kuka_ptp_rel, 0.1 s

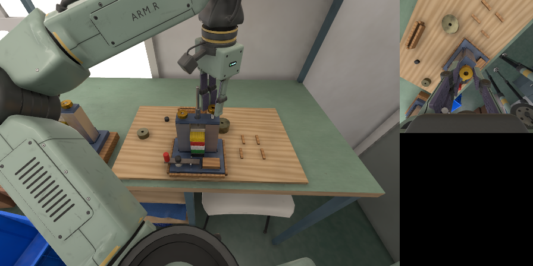R joints -39 116 57 112 -128 -107 -16, 541 -156 199, 1 0 -100, -94 -34 0, 26. Torso joints 604. Base. Head -17 47. Camera 232 -24 454, 65 -20 -73, -30 -95 0

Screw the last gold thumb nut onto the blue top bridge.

PTP_REL {A1 0.02, A2 -0.30, A3 0.27, A4 0.51, A5 0.28, A6 0.33, A7 -0.21}
GRIP(0.7)
